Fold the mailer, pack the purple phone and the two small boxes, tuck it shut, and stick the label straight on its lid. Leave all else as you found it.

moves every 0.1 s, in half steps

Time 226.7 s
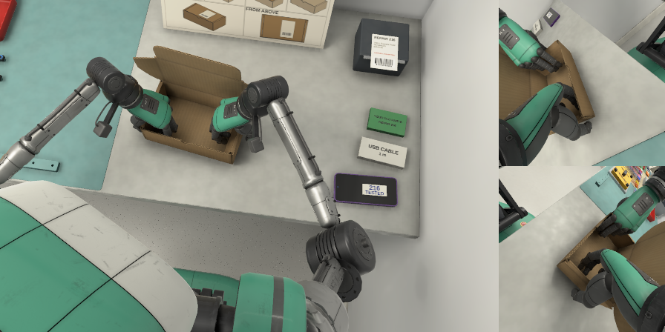C570 R497750361522597501403522509041t515520624i524579625m506573624r490542566l478540557e544703286 L448751366477597507404476515033t515477624i523429625m506429625r490460566l479461559e381703308

R500500500i500495500r500499500l500500502 Lr500500499
Ri500494500m500502501r500499500
Ri500494500m500500501
Ri500494500m500498500l501500501
Rm500496499
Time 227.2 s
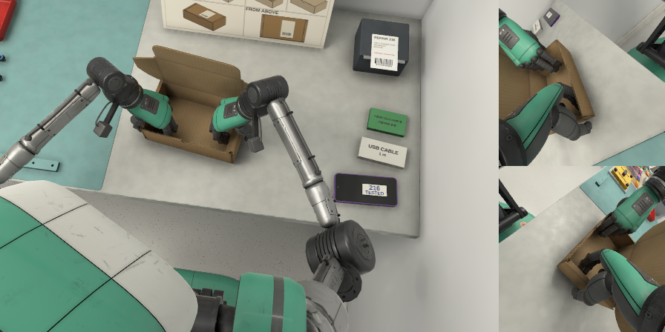C570 R497750361522597501403522509036t515523625i524574626m506575626r490540566l478540559e543703286 L448752366477597507404476515033t515477624i523429625m506429625r490460566l479461559e381703308

Ri500496499
hold
Rm500499500
Ri499498500
Ri499499500 L499496503500502500500i500498501
L500484509499508498500t500496499i500501500m500503499
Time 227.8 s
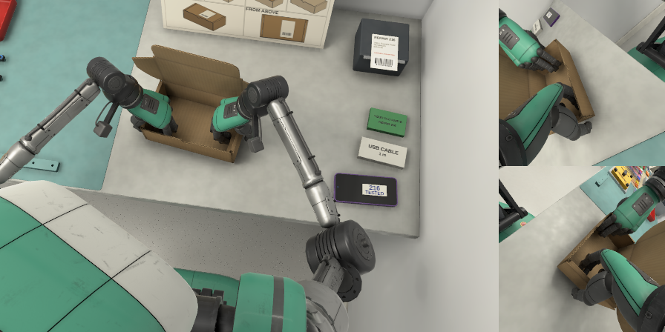C570 R497750361522597501403522509033t515523625i523572625m506571625r490540566l479540559e543703286 L448751366477597507404476516033t515477624i523428625m506429625r490460566l479461559e381703308

L501472515500514496500t501491499i500503500m500505499r500500497l500499498
L501464517499518494500t500501500i500502500m501500500r500501500l500500501
L500460520498518492500m500498501r500500501l500500501
L503452525497512484500
Ri501500500 L499448531494506478500
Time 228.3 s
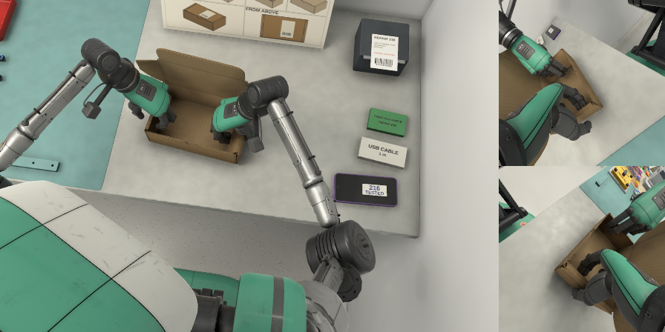C570 R497750361522597501403522509034t515523625i523572625m506571625r490540566l479540559e543703286 L449743371484598508406483528031t515476624i523430625m506430626r490460566l478461560e383699313

L491454528492502475500
Rt500500499 L481464525492500475500
L467476520492498475500
L465486514493500477500
L475494508496500486500
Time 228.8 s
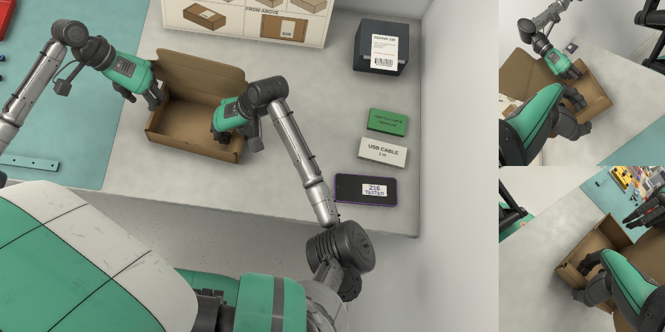C570 R497750361522597501403522509034t515522624i524572625m506571625r490540566l479540559e543703286 L444734376506600502405505529032t515477624i523430625m506430626r490460566l478461560e381697314

Rt500504500i500498500m500498500
Rt501509499i499496499m500496499r500500498l500500498 L499498498500500500500
Rt501512498i499494499m500495498r500500497 L502500499
Rt500507499i499496499m500497499r500500497l501500497
Rt500503500i500497500r500500497
